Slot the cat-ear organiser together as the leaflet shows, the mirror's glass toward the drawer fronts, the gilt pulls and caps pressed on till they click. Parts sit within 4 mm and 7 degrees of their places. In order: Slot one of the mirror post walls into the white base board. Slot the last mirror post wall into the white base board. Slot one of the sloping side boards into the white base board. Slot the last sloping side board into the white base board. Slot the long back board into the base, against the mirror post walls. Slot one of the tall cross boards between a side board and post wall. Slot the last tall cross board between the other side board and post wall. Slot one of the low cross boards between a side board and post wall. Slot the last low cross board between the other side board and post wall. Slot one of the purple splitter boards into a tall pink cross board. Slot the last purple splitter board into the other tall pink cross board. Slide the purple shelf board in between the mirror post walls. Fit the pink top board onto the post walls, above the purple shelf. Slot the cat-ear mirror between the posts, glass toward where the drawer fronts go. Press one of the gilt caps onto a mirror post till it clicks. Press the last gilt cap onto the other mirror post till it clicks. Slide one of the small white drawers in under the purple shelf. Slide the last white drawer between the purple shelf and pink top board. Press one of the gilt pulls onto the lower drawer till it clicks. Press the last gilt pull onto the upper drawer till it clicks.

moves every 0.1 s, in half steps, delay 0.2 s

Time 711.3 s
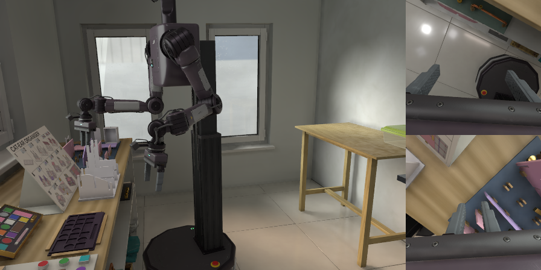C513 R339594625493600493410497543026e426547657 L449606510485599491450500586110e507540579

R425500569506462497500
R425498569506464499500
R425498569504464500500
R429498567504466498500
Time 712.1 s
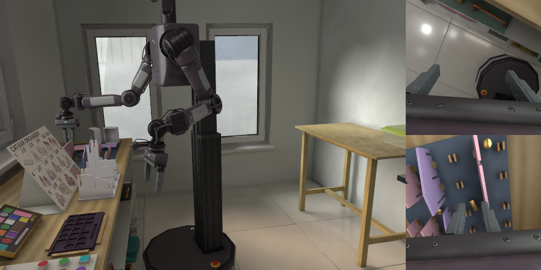C513 R307595654500600499401500490026e393534665 L449606510485599491450500586110e507540579

R489496511502494500500
hold
hold
hold
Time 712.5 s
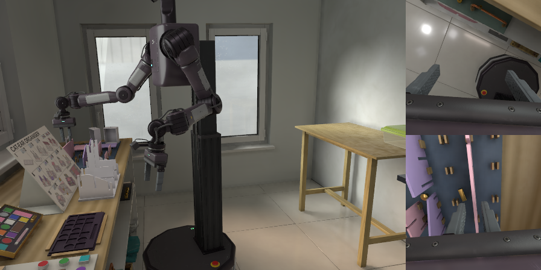C513 R303595658501600500402501483026e390531667 L449606510485599491450500586110e507540579

hold
hold
hold
R504498498
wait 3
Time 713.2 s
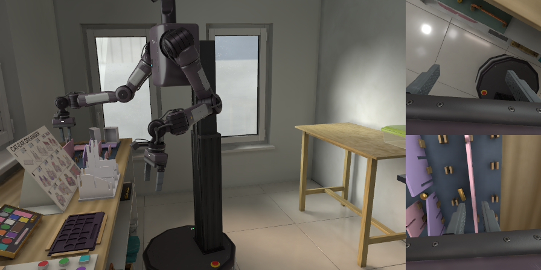C513 R303595658500600500401501483026e390531667 L449606510485599491450500586110e507540579

R502512502
R502526502498500502500
R502530502
R502530500
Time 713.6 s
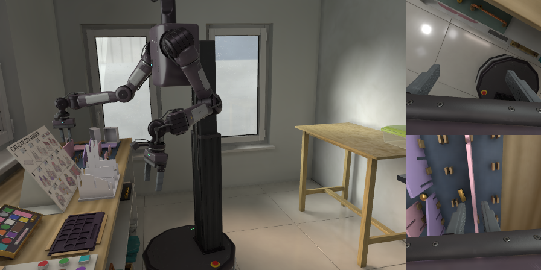C513 R303598658500600500402500483026e390531668 L449606510485599491450500586110e507540579

R502528500
R502524500
R502514500
hold
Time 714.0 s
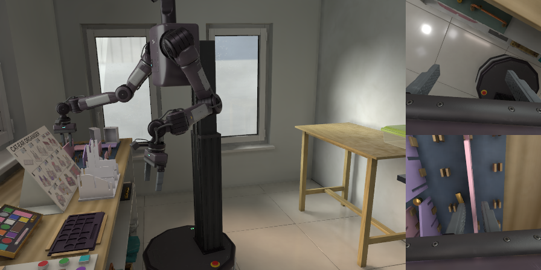C513 R303605658500600500401500483026e389530669 L449606510485599491450500586110e507540579

hold
R502498502500500500474
hold
R502498500
hold
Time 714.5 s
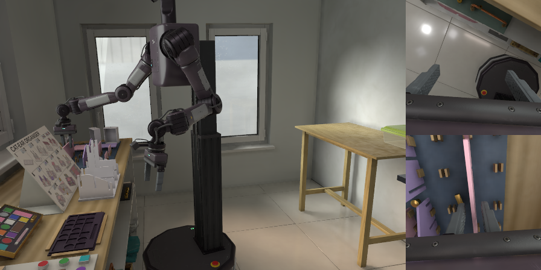C513 R303606658500600499401500483026e389530669 L449606510485599491450500586110e507540579

hold
hold
R504494500
R504480500
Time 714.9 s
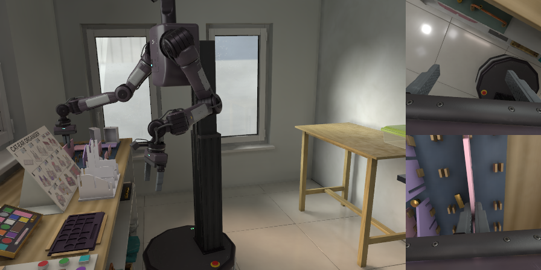C513 R303606658500600500402500483005e389530669 L449606510485599491450500586110e507540579

R502464500
R502454500
R502452498
R502468498
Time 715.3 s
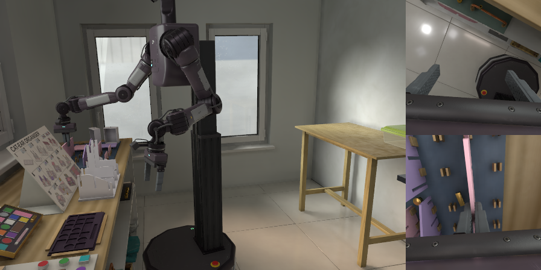C513 R303601658500600500402500483004e390531668 L449606510485599491450500586110e507540579

hold
hold
hold
R504476502
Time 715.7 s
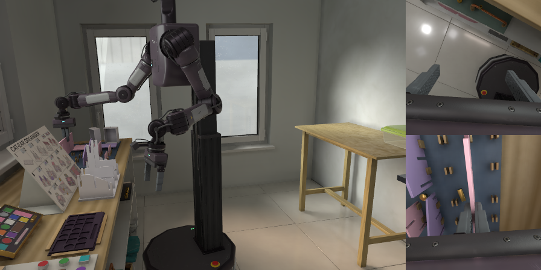C513 R303596658500600500401500483004e390531667 L449606510485599491450500586110e507540579

R504454500
R504436498
R504426498
R502434500
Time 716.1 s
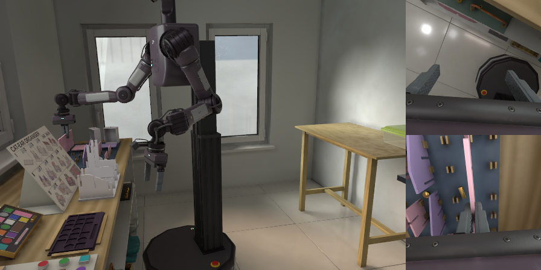C513 R303589658500600499401500483004e391532666 L449606510485599491450500586110e507540579

R502452500
R502474500
R502490500
hold
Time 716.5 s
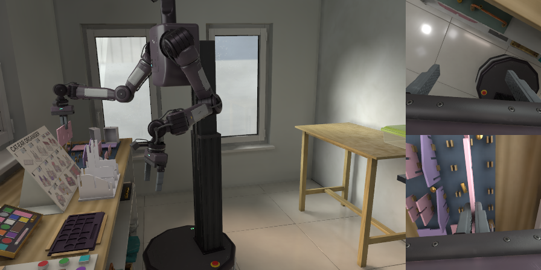C513 R303577658500600500401500483004e390531662 L449606510485599491450500586110e507540579

hold
R502492500 L502494500e498496498
R502480500e500482502 L502482500e498484498
R502464500e500466502 L502466500e498468498
R504452500e498456500 L502454502e494460499
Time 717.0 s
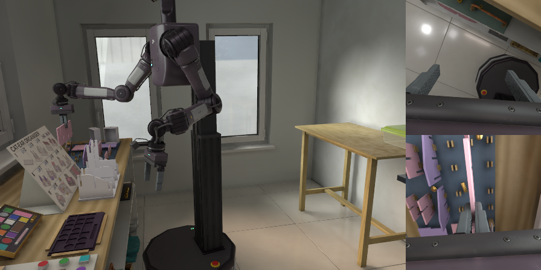C513 R303575658500600500401500483004e390530662 L448604510485599491450500586110e507538579

R504446500e496454498 L502448502e488462501
R502450500e496456498 L502452500e488464501
R502456502e496456500 L502456498e494462499
R502462502e498456504 L502464498e505458493
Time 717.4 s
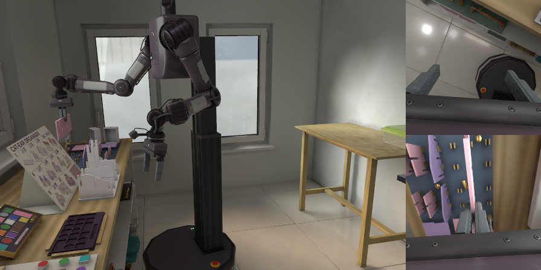C513 R303566657500600499402500483004e390523661 L449595511485599491450500586110e506532580

R502474500e499464506 L502476500e515462490
R504490500 Le509482493
hold
hold
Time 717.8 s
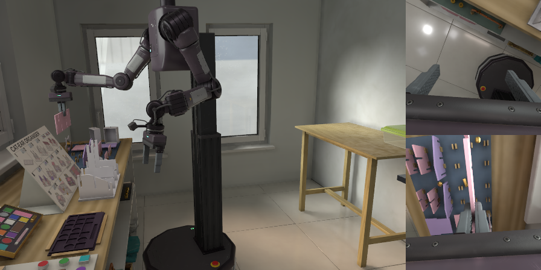C513 R303559658500600500401500483004e390514662 L449588510485599491450500586110e507522579

hold
hold
B498502501
B493510506
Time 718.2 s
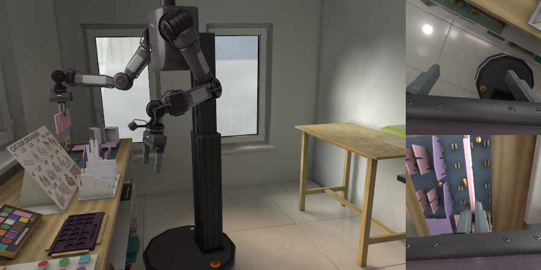C513 R303559658500600500401500483004e390514662 L448588510485599491450500586110e507522579

B485521513
B476532520
B469540525
B465545528
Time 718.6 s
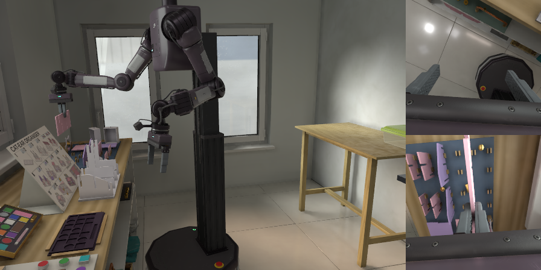C513 R309560647500600499402500479004e398514653 L460588505486599490447501585110e517522575

B464547529
B465545528
B469540525
B475533521
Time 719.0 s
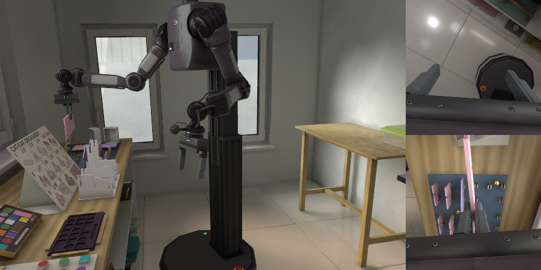C513 R331559618500600500404500471004e417514633 L494589490486599490439500580110e543522566

B483523515
B491512507
hold
L496498506
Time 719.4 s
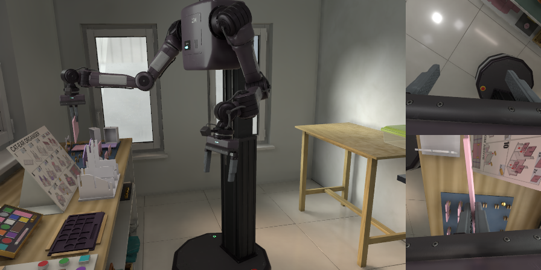C513 R343559604499600500406499466004e427514624 L511589483487599489436500577110e556522562

hold
hold
hold
hold
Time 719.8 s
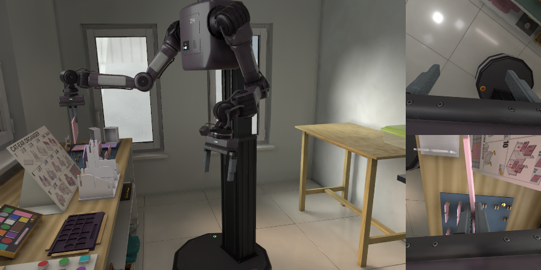C513 R341560605500600499406500467004e427514624 L509588484487599489436500577110e556522562

hold
hold
hold
R502500498
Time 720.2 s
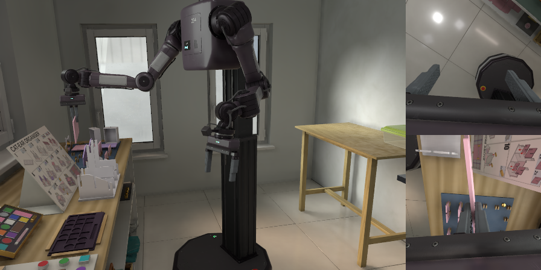C513 R342559605500600500406500466004e427514623 L510589484487599489436500577110e557522562

R515504483500502500500
R528510463500504500500
R539520444500506500500
R544526428500508500500
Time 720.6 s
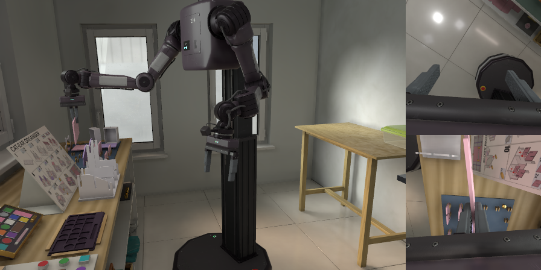C513 R344561601500600500405500468004e429515622 L510588484487599489436500577110e557522562

R548532420500508500500
R551532417500508500500
R551532417500508500500
R551532417500508500500
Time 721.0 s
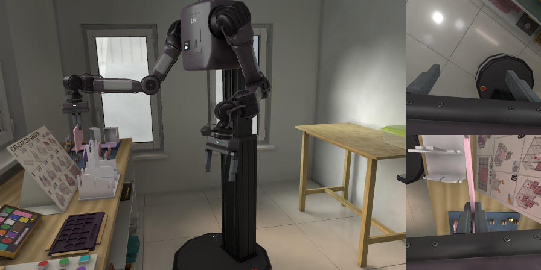C513 R354568584500600500403500474004e436519619 L510589484487599489436500577110e557522562

R550532421500508500500
R546530426500508500500
R535522444498506500500
R524512461498504500500
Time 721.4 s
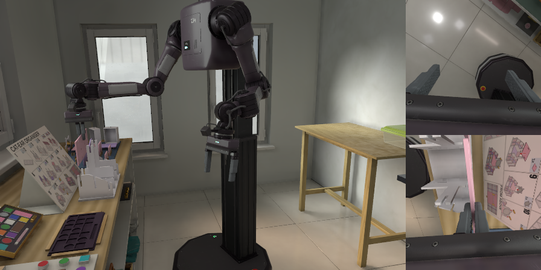C513 R365575566500600501402500480004e439520615 L510589484487599489436500577110e557522562

R515508479
R509504488
R506500496
R504498500
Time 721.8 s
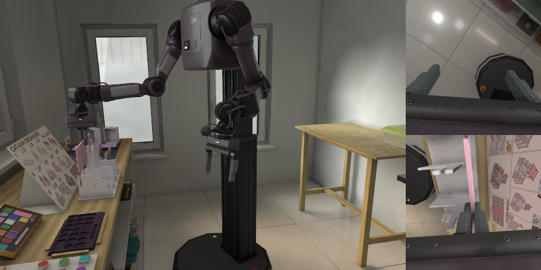C513 R368578560500600500402500482004e440520613 L510589484487599489436500577110e557522562

hold
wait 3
R500498502
hold
hold
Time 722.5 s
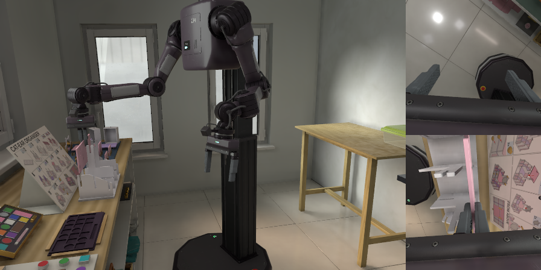C513 R368578559500600500402500482004e440520613 L510589484487599489436500577110e557522562

R502498504
hold
R502498502500502500500
R502500502
R502504502
